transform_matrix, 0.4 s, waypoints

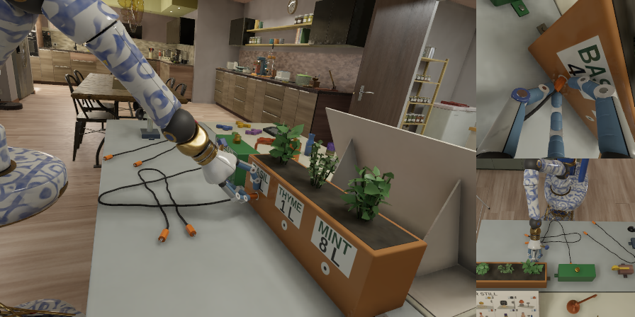R 684 -72 54, 71 9 -70, 45 -82 35, 19, tips 0 -11 147, 27 16 147, -8 7 146. Base. Camera 486 -694 376, 25 91 -33, 97 -22 11
matrix: 0.545 0.446 0.710 0.684 0.560 -0.824 0.088 -0.072 0.624 0.350 -0.699 0.054; gripper: 0.019; thumb: 0.000 -0.011 0.147; index: 0.027 0.016 0.147; middle: -0.008 0.007 0.146
base: 0.000 0.000 0.000

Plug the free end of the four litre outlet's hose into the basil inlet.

matrix: 0.548 0.441 0.711 0.680 0.556 -0.827 0.084 -0.073 0.625 0.349 -0.698 0.054; gripper: 0.004; thumb: 0.000 -0.002 0.144; index: 0.029 0.015 0.145; middle: 0.002 -0.004 0.139
